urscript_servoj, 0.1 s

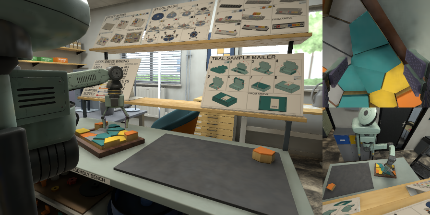R joints -76 104 76 102 73 100 -67, 666 188 66, 0 0 -100, 62 -79 0, 90. Torso joints 581. Base. Camera 11 -396 310, 87 45 -18, 46 -89 1
servoj([-1.3330, 1.8233, 1.3287, 1.7755, 1.2654, 1.7502, -1.1660])
rq_move(64)
set_torso([0.581])
set_base([0.000, 0.000, 0.0000])

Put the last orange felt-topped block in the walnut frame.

servoj([-1.2990, 1.8544, 1.3010, 1.7683, 1.2289, 1.7703, -1.1812])
set_base([0.000, 0.000, -0.0001])
